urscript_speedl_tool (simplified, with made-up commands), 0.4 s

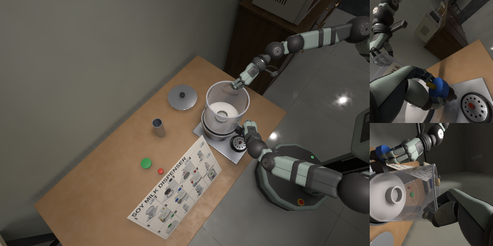R 202 706 487, -56 83 5, -48 -27 -83, 0, tips 13 31 104, 17 40 104, 4 42 103, -11 48 101. L 269 825 323, 1 98 21, -9 21 -97, 40, tips 13 -11 105, 20 -65 105, 5 -63 105, -8 -36 47. Base. Camera 1030, -2 91 41, 100 3 0

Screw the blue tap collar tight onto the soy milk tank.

right: speedl(in_tool([-0.001, -0.001, 0.001, 0.00, 0.00, 0.00]), a=5)
right: rq_move(255)
right: set_thumb([0.000, 0.000, 0.000])
right: set_index([0.000, 0.000, 0.000])
right: set_middle([0.000, 0.000, 0.000])
right: set_ring([0.000, 0.000, 0.000])
left: speedl(in_tool([-0.001, -0.001, 0.001, 0.00, 0.11, 0.55]), a=5)
left: rq_move(176)
left: set_thumb([0.000, -0.003, -0.002])
left: set_index([0.000, 0.002, 0.000])
left: set_middle([-0.003, 0.002, -0.001])
left: set_ring([0.000, 0.000, 0.000])
set_base([0.000, 0.000, 0.000])
